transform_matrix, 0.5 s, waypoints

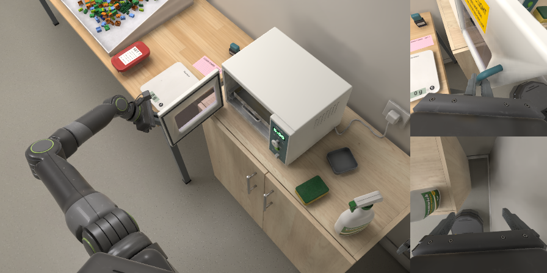R 642 -233 173, 0 0 -100, 0 -100 0, 110. L 404 626 116, 59 -27 -77, -42 -91 -1, 10. Camera 179 -119 1297, 22 44 -87, 78 -61 -12
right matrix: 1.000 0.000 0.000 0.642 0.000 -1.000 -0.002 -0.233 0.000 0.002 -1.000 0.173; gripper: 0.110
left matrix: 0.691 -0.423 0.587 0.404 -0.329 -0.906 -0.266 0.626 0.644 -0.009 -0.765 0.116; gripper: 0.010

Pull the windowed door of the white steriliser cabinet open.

right matrix: 1.000 0.000 0.001 0.642 0.000 -1.000 -0.001 -0.233 0.001 0.001 -1.000 0.172
left matrix: 0.688 -0.448 0.572 0.420 -0.344 -0.894 -0.286 0.698 0.640 0.000 -0.769 0.116; gripper: 0.025
